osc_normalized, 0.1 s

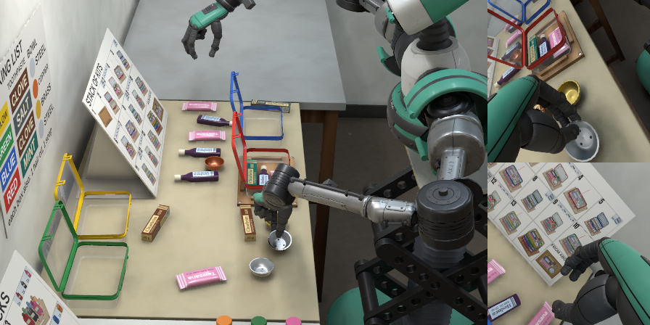R 595 -344 203, 8 3 -100, 94 33 8, 34, tips 15 22 125, 24 72 125, 6 72 125, -10 40 66, -21 39 60. L 402 224 38, -1 0 -100, -10 100 0, 0, tips 15 -41 124, 23 -53 125, 6 -54 124, -10 -40 63, -21 -39 57. Base. Camera 488 1582 1075, 0 -84 -54, -100 0 1

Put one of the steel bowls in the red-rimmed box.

[0.000, 0.000, 0.000, 0.000, 0.000, 0.000, 0.28, 0.000, 0.000, 0.000, 0.000, 0.000, 0.000, 0.000, 0.000, 0.000, 0.000, 0.000, 0.000, 0.000, 0.000, 0.000, 0.006, -0.013, 0.104, -0.008, 0.000, 0.077, 1.00, 0.000, 0.000, 0.000, 0.000, 0.000, 0.000, 0.000, 0.000, 0.000, 0.000, 0.000, -0.008, 0.003, 0.006, -0.007, 0.000, 0.000, 0.000]
